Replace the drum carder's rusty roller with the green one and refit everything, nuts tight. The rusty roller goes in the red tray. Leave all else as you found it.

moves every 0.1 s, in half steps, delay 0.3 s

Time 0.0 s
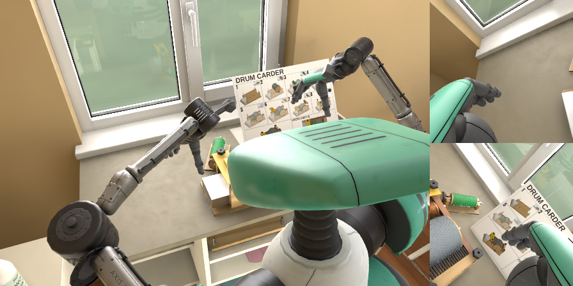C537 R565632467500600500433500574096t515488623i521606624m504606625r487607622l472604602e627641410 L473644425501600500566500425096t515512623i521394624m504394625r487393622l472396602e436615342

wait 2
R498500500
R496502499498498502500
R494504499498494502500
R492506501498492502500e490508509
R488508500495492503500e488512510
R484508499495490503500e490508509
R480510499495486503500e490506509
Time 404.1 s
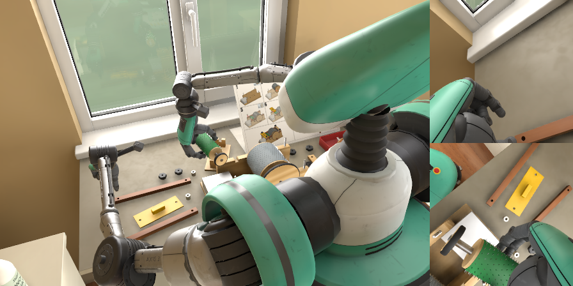C537 R485653450557574535436567463048t515516624i524579625m506579625r490543556l478541551e554591435 L409684450500600500548500412017t515476625i515430625m506457574r490460566l478461560e445645349

B492501481
B484502463
B478503451
B476504448
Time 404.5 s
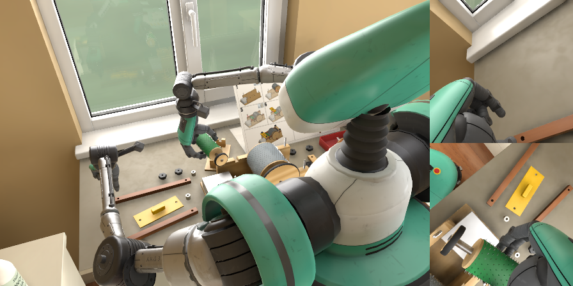C537 R488653451558574533435567464048t515516624i524579625m506579625r490543556l478541551e557591434 L411685453500600500546500411017t515476625i515430625m506457574r490460566l478461560e446645350

B479503453
B486502467
B494501486
hold
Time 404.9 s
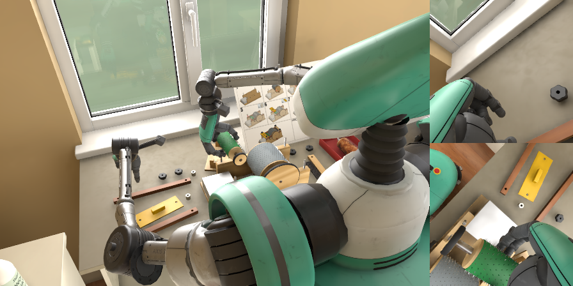C537 R506653450562574525431567473048t515516624i524579625m506579625r490543556l478541551e573591423 L430683462500600500534500406017t515476625i515430625m506457574r490460566l478461560e450645357

hold
hold
hold
hold
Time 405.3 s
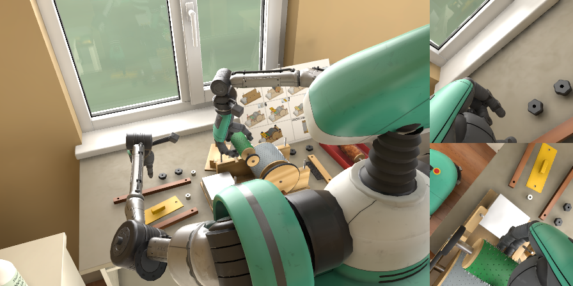C537 R510653450563574523430567476048t515516624i524579625m506579625r490543556l478541551e575591421 L435684465500600500530500405017t515476625i515430625m506457574r490460566l478461560e451645358

hold
hold
hold
hold
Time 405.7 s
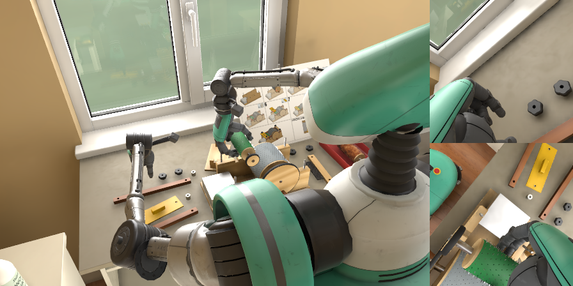C537 R511653449563574523430567476048t515516624i524579625m506579625r490543556l478541551e575591421 L436684465500600500530500405017t515476625i515430625m506457574r490460566l478461560e451645358

R502516498
R502534496e503532508
R502550498e507550511
R502556500e505554509
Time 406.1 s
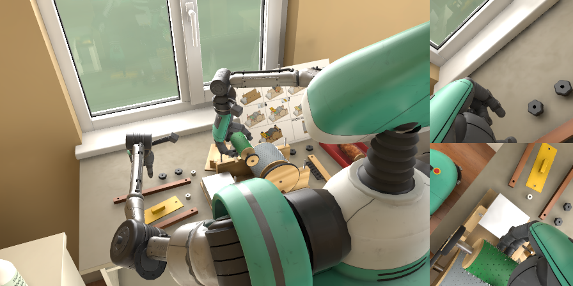C537 R510653450563574523430567476048t515516624i524579625m506579625r490543556l478541551e575592421 L435684465500600500530500405017t515476625i515430625m506457574r490460566l478461560e451645358

R502548500e499546506
R500532498500500500500e500536502
R500516498
hold
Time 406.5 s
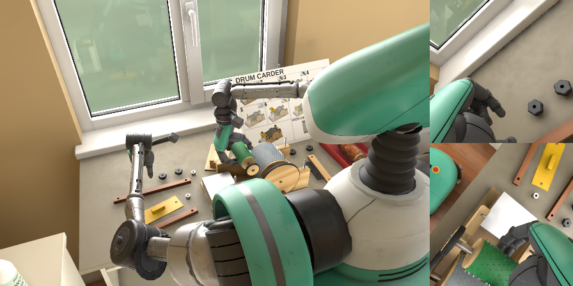C537 R511665449563575522429567476048t515516624i524579625m507579625r490543556l478541551e576603423 L435684465500600500530500405017t515476625i515430625m506457574r490460566l478461560e451645358

hold
hold
R500502498
R502506498
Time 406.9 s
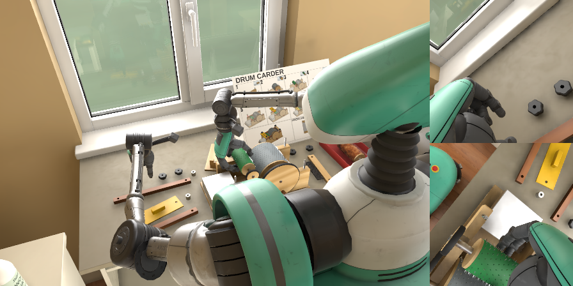C537 R510668449563575522429567476048t515516624i524579625m506579625r490543556l478541551e576605423 L435684465500600500530500405017t515476625i515430625m506457574r490460566l478461560e451645358

R504508496502498500500e504514504
R504508496e506518505
R502508498504500500500e506512503
R502508498
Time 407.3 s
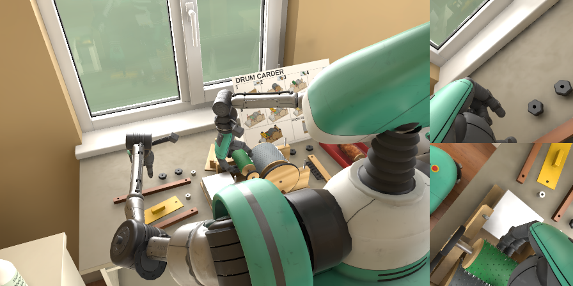C537 R511669449562575523429567476048t515516624i524579625m507579625r490543556l478541551e577607424 L435684465500600500530500405017t515476625i515430625m506457574r490460566l478461560e451645358

R500508498
R500508498500498500500
R500508498
R500508500
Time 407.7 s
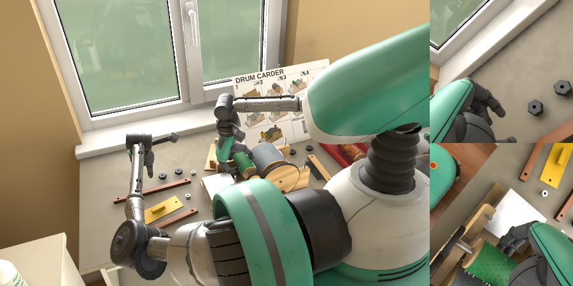C537 R511671449562574524429567477048t515516624i524579625m506579625r490543556l478541551e578609424 L435684465500600500530500405017t515476625i515430625m506457574r490460566l478461560e451645358

R500510500
R500510498
R500510498
R500508498
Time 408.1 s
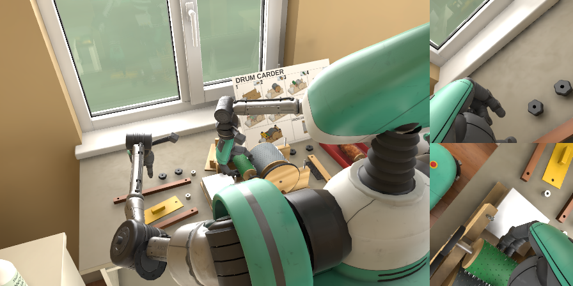C537 R511673449562574525429567476048t515516624i524579625m507579625r490543556l478541551e578610424 L435684465500600500530500405017t515476625i515430625m506457574r490460566l478461560e451645358

R500508500
R500508500
R500510498e500514498
R500510498e500518498
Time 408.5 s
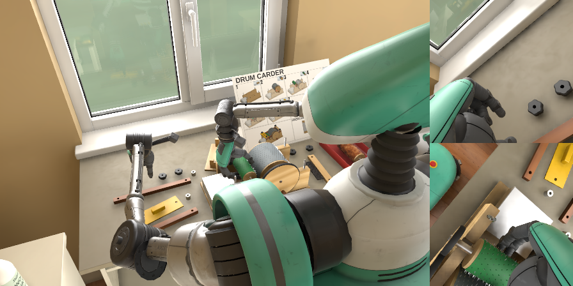C537 R511676449562574525429567476048t515516624i524579625m506579625r490543556l478541551e577611424 L435684465500600500530500405017t515476625i515430625m506457574r490460566l478461560e451645358

R502510500e502514498
R502508500
R500508498
R500510500
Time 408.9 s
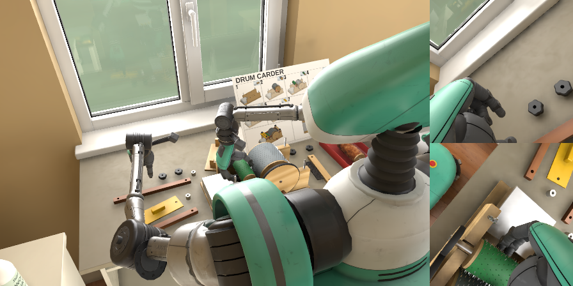C537 R511678449562575525429567476048t515516624i524579625m507579625r490543556l478541551e577614423 L435684465500600500530500405017t515476625i515430625m506457574r490460566l478461560e451645358

R502508500
R500498500
R502498500
hold
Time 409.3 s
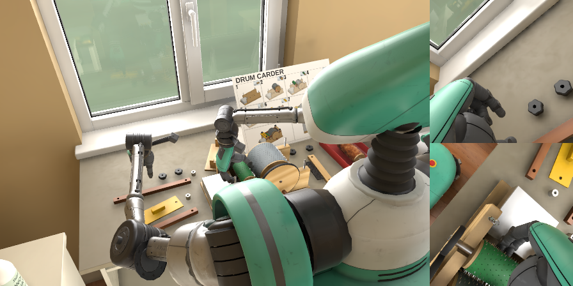C537 R511680449562574525429567477048t515516624i524579625m507579625r490543556l478541551e577615423 L435684465500600500530500405017t515476625i515430625m506457574r490460566l478461560e451645358

hold
hold
hold
R502498500t502519497i499490499m500490498
Rt501508499i499496499m500496499
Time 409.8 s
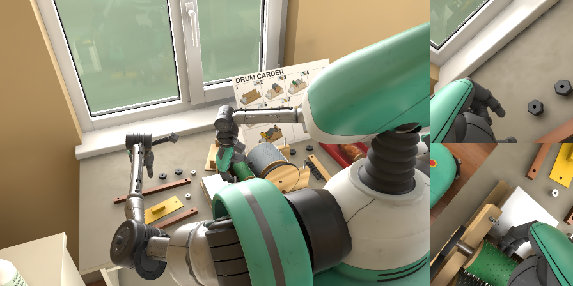C537 R511680449562574525429567476048t515516624i524579625m507579625r490543556l478541551e577615423 L435684465500600500530500405017t515476625i515430625m506457574r490460566l478461560e451645358

R500498500t500499500i500501500m500501500
hold
Rt500498500i500501500m500501500
Rt500497500i500502500m500502500
R496494498t500494500i500504500m500504500r500500501
R492488497t500492500i500505500m500505500r500497503l501498503
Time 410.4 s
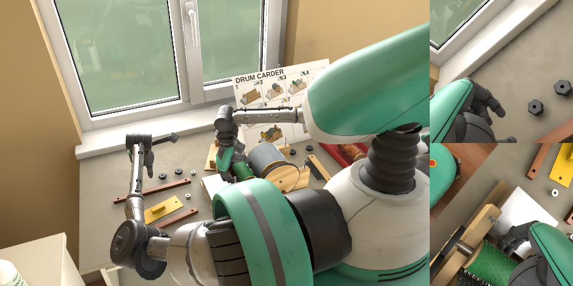C537 R511679449562574525429567476051t515515624i524581625m507581625r490543556l478541551e577615423 L435684465500600500530500405017t515476625i515430625m506457574r490460566l478461560e451645358

R487482494i500502500m500502500r500498506l501498505
R483480492t500498500r500499504l500499504
R487486494t500501500r500500503l500500505
Rr500500502
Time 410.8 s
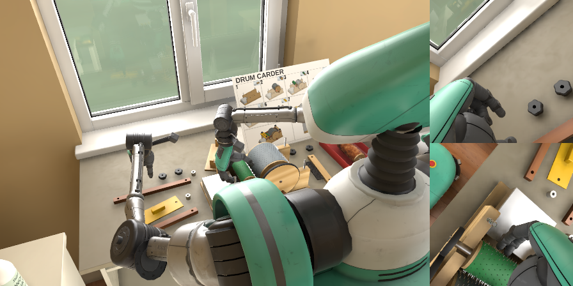C537 R510678448562575525429567476062t515508624i524586625m507586625r490541558l479540552e575614422 L435684465500600500530500405017t515476625i515430625m506457574r490460566l478461560e451645358

Rr500500502l501500504
Rr500500502l500500502
R502498500r500500502
R500488498r500500502
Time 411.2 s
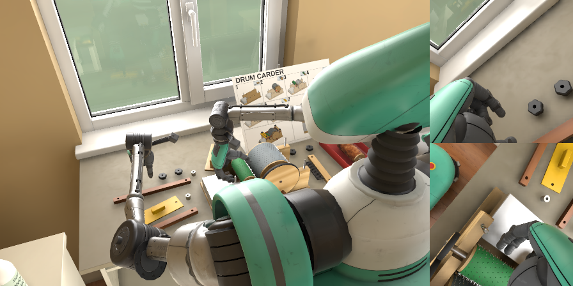C537 R507675447562575525429567476062t515508624i524585625m507585625r490540563l478539558e574613422 L435684465500600500530500405017t515476625i515430625m506457574r490460566l478461560e451645358

R500478498r500500502
R500476500
R500478500
hold
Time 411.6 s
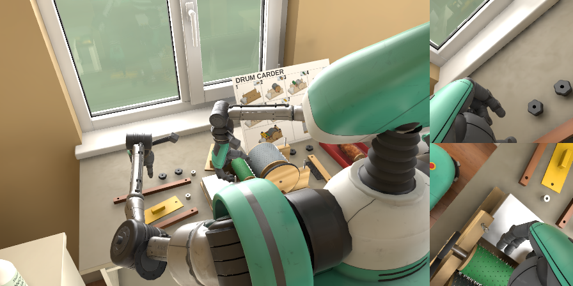C537 R507674447562575525429567476062t515508624i524585625m507585625r490540565l478539560e574612422 L435684465500600500530500405017t515476625i515430625m506457574r490460566l478461560e451645358

R500496500
hold
hold
hold
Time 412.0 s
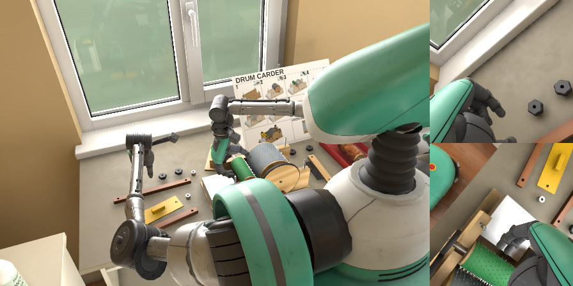C537 R508670447562575525429567476062t515508624i524585625m507585625r490540566l478539560e574611422 L435684465500600500530500405017t515476625i515430625m506457574r490460566l478461560e451645358

Rt500498501i499503501m499495499
Rt500492501i496510501m498478490
Rt500485500i493516500m499465472
Rt500483498i493515497m500467457
Ri495509498m503482466
Rm501496481
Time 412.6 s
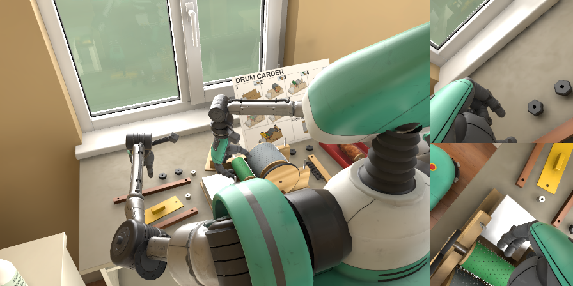C537 R507670447562575525429567476063t515503625i521593626m505570619r490540566l478539560e574611422 L435684465500600500530500405017t515476625i515430625m506457574r490460566l478461560e451645358

Rm500499491
hold
hold
R500496500t500502501i500497501
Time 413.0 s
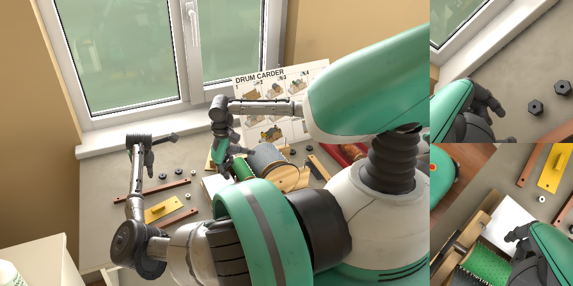C537 R507670447562575525429567476071t515489623i515605624m506545578r490540566l478539560e574611422 L435684465500600500530500405017t515476625i515430625m506457574r490460566l478461560e451645358

R500484500t500510501i500489501
R500468500t500516501i500484501
R500464500t501513501i500486501
R500468500i500488500
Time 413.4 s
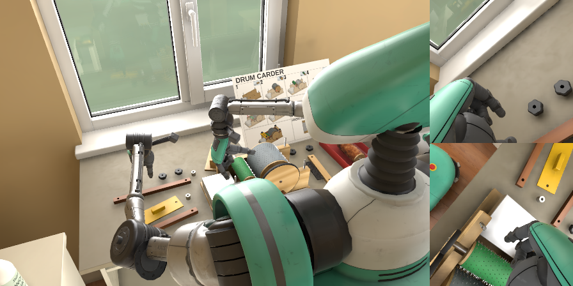C537 R507670447562574525429567476069t514489623i515603624m506544574r490540566l478539560e574611422 L435684465500600500530500405017t515476625i515430625m506457574r490460566l478461560e451645358

R500482498i500488500
Rt500501498i500489500
Rt499507499i500488500
Rt499510500i500495500
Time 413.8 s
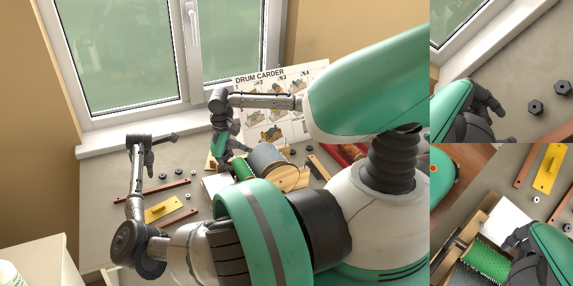C537 R507663447562574525429567476043t516504625i515582625m506544574r490540566l478539560e575608422 L435684465500600500530500405017t515476625i515430625m506457574r490460566l478461560e451645358

Rt500511500i500494500
Rt500511500 B499504500
Rt500510500i500497500 B498512500
Rt500502499i500495499 B497521500
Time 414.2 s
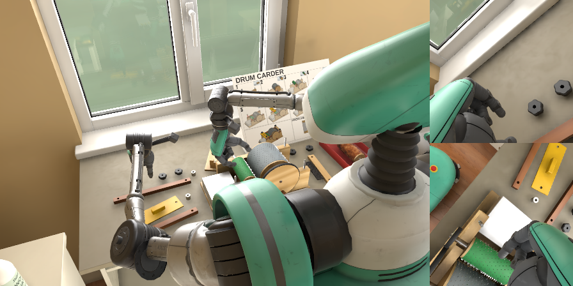C537 R507663447562574525429567476031t515512625i515573626m506544574r490540566l478539560e574608422 L435684465500600500530500405017t515476625i515430625m506457574r490460566l478461560e451645358

Rt500500499i500499500 B496529500
Rt500501500i500499500 B494537500
Rt501510499i501492498m500500498r500500499l501500499 B493543500
Rt500500501i500501500m499500500r499500500l501500500 B493546499
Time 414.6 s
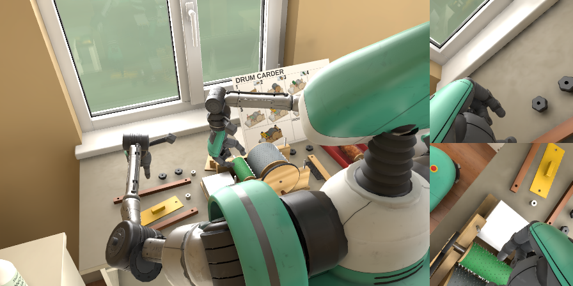C537 R502663445562575525429566476019t515521624i515568625m506544574r490540566l478539560e567608419 L430684462499600500530500405017t515476625i515430625m506457574r490460566l478461560e444645354

Rt500501500m500500501 B493547499
Rm500500501r500500501 B492547500
B493544500
R502498500 B494540500
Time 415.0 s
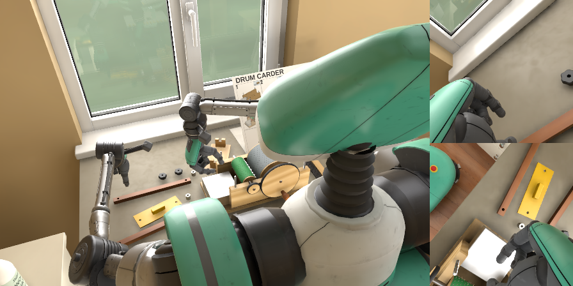C537 R482663435562574525429567477017t515524624i516567625m506544574r490540566l479539559e549608410 L410684452500600500530500405017t515476625i515430625m506457574r490460566l478461560e426645345

B495534500
B496525500
B497516500
hold
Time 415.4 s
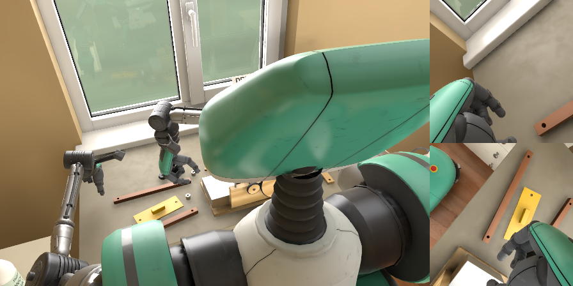C537 R467663427562574525429567477017t515524624i515569625m506544574r490540566l479539560e533608402 L395684445500600500530500405017t515476625i515430625m506457574r490460566l478461560e410645337

hold
hold
hold
hold
